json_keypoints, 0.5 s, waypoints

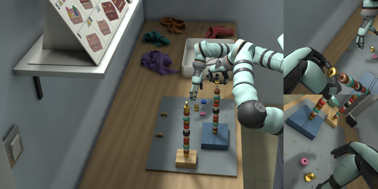R 589 -204 111, 0 0 -100, 30 95 0, 81, tips 13 -11 103, 18 89 104, 3 89 105. L 503 4 293, -2 -9 -100, -96 28 0, 9, tips 14 -24 91, 15 -52 91, 5 -38 53. Base. Camera 516 1463 1176, 17 -83 -54, -98 -17 -5
{"right": {"points": [589.2, -204.6, 231.2, 573.6, -252.3, 111.1, 604.0, -156.4, 111.2], "thumb": [12.7, -10.8, 103.1], "index": [17.6, 89.1, 104.2], "middle": [3.4, 88.8, 105.3]}, "left": {"points": [506.2, 14.7, 412.3, 489.7, 8.3, 292.7, 517.2, 0.4, 292.8], "thumb": [14.2, -23.8, 90.6], "index": [15.0, -52.4, 91.4], "middle": [5.1, -37.5, 53.1]}, "base": [0.0, 0.0, 0.000]}

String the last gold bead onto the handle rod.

{"right": {"points": [589.2, -204.6, 231.1, 577.7, -239.5, 111.1, 599.9, -169.3, 111.1], "thumb": [12.8, 9.2, 104.7], "index": [17.5, 71.8, 105.5], "middle": [3.5, 73.0, 105.3]}, "left": {"points": [505.6, 13.5, 390.3, 492.6, 4.9, 270.9, 511.7, -0.7, 270.9], "thumb": [14.1, -26.3, 89.2], "index": [15.8, -47.3, 89.3], "middle": [5.1, -37.5, 53.0]}}
